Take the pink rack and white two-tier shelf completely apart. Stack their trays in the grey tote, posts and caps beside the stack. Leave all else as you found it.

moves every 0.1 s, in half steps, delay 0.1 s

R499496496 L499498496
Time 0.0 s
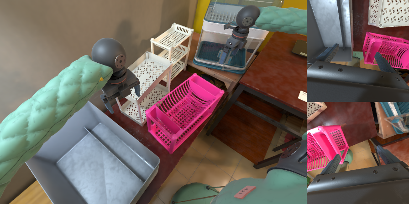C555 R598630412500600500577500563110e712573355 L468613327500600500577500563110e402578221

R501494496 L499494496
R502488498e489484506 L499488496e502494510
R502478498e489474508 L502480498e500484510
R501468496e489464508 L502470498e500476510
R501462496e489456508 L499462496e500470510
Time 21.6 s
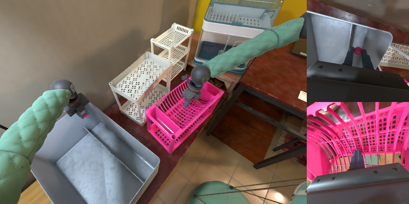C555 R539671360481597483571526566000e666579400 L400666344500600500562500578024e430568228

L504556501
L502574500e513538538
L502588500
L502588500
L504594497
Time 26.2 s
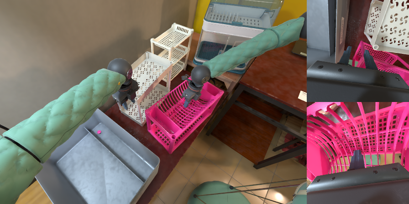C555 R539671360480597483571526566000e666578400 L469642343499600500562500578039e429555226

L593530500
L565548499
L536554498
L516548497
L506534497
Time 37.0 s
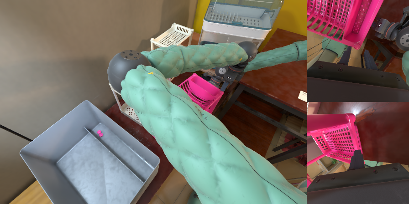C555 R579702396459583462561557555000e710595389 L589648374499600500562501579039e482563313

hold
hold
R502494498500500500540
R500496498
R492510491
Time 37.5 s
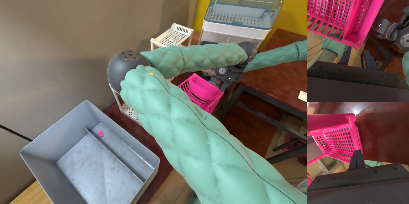C555 R579701396458582462561557555011e710595389 L588648374499600500562501579039e482563313

R483526483502500500500 L499500496
R478536480 L499518496500500498500
R478536482 L499536494
R482532481 L499540496
R485526482 L499532496
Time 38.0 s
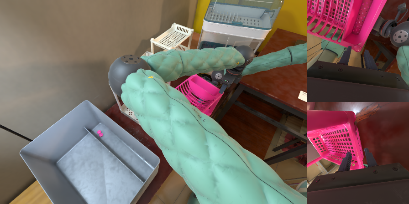C555 R574710392459583462561556556040e705599389 L588653373500600499562501579039e482566313

R492514489 L499516496
hold
R500496498 L501500496
hold
hold
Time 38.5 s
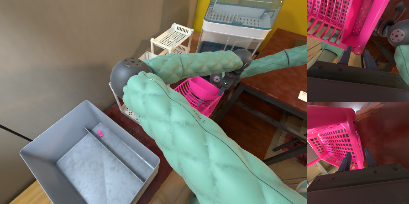C555 R573713391459583462561556556040e702602389 L588656373500600499562501579039e483569313

hold
R499498496500500500460 L501500496500500498461
R497500496 L503500493
hold
L501500496502500500500
hold
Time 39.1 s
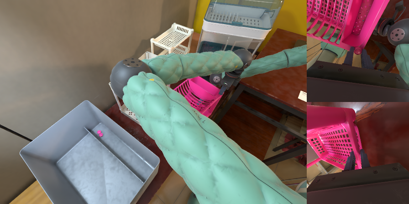C555 R573713390458583462561556556016e702602389 L589656373500600499562501579024e483569313

L501500496
L501492496
L501480496
L499464496
L493450493
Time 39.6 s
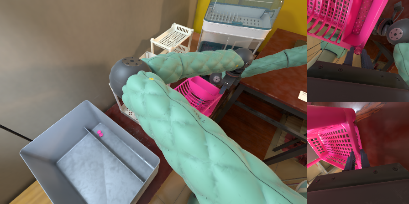C555 R573713390459583462561556556016e702602389 L589654373500600500562500579024e482568313

L468440490
L442438484
L417446480
L402462477
L396476476e436482438
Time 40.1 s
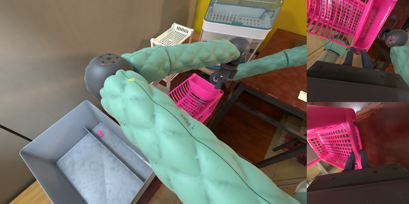C555 R573713391459583462561556556016e702602389 L575640370500600500562500579024e472560305

Re488502502 L394484476
L392490477
L392494475
L390496475
L390498475
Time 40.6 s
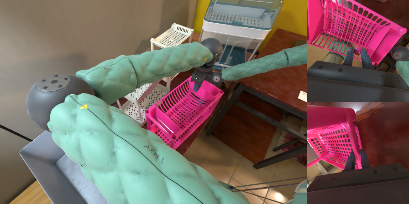C555 R573713391458583462561556556016e702602389 L546637364500600500562500579024e454555285

L392498475
L394498474e459498428
L394498474e463498429
L394500474e468500433
L392500475
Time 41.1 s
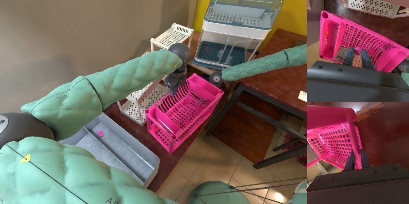C555 R573713391458583462561556556016e702602389 L516637357500600500562500578024e440554262

L392498477
L394502476
L392498477
L394498476e484500446
L392498475
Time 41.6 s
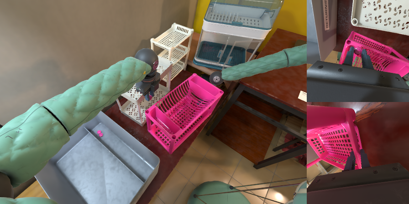C555 R573713391458583462561556556016e702601389 L487638351500600500562500579024e433555242

L394498474
L394498474
L392498477
Re486512500 L392500477e495502470
L396504476e496504476
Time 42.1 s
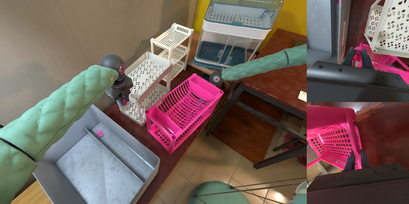C555 R572713390458583462561556556016e702601389 L457638345501600500562500579024e429555225

L396506476e499508482
L396516478e498512486
L400526477e499516494
L405538478e500518502
L413550481
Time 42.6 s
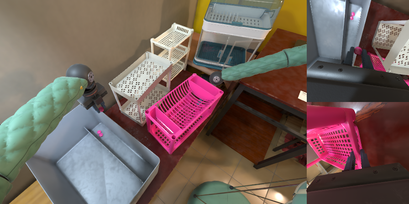C555 R572713390459583462561556556016e702602389 L429644338501600500562500579024e428556215

L426568483
L443584486
L464594492
L481602495
L493604497e509546549
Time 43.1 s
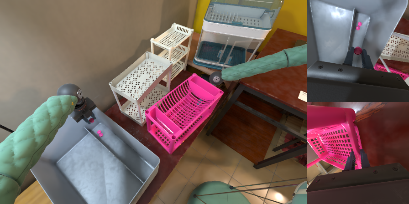C555 R572713390459583462561556556016e702602389 L412666335501600500562500579024e428564216

L500608498
L502604500
L504606499
L502602500
L502604500
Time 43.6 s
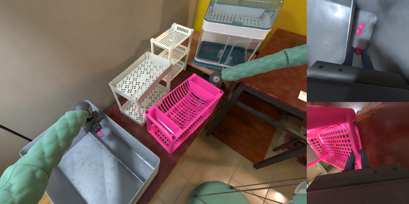C555 R572713390459583462561556556016e702602389 L411696335501600500562500579024e431577224

L502598498e522558557
L504586499
L502564500
L502540500
L502518498
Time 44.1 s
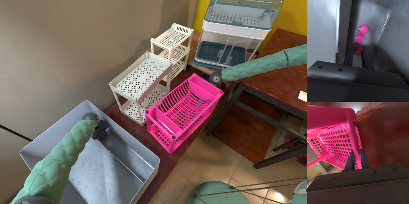C555 R572713390459583462561556556016e702602389 L411720335501600500562500579024e435590233

hold
hold
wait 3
L504496501
L506494501
hold
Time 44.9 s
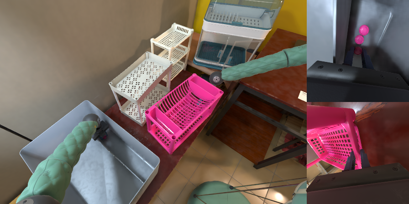C555 R572713390459583462561556556016e702602389 L411721335500600500562500579024e435591234

hold
hold
L502496500500500502515
hold
L502496500500500500500
hold
